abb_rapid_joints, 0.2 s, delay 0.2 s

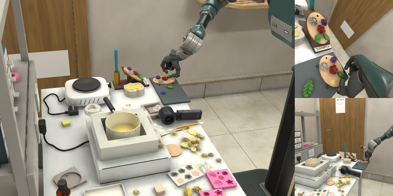R joints 20 71 -61 118 19 -82 120, 376 -364 24, 0 1 -100, 47 -88 -1, 17, tips 17 24 106, 18 69 107, 6 43 69, -10 40 61, -22 40 55. Torso joints 726. Base. Camera 896 1092 831, -23 -82 -52, -97 26 2
MoveAbsJ [19.7,71.5,-60.8,117.7,18.7,-82.4,120.4], vmax, fine, tool0;
g_MoveTo 16.8;
Set_thumb [17.2,24.4,106.4];
Set_index [17.7,68.9,107.0];
Set_middle [6.1,43.5,69.4];
Set_ring [-10.1,40.4,61.1];
Set_little [-22.0,39.6,55.5];
Set_torso [725.6];
Set_base [0.0,0.0,0.0];

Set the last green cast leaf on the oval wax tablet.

MoveAbsJ [19.4,77.3,-62.0,122.7,13.9,-69.7,106.8], vmax, fine, tool0;
g_MoveTo 17.2;
Set_thumb [17.1,24.0,106.2];
Set_index [17.5,68.8,107.9];
Set_middle [6.1,43.8,74.4];
Set_ring [-10.1,39.4,64.1];
Set_little [-21.0,38.6,59.5];
Set_base [-0.2,-0.1,0.0];
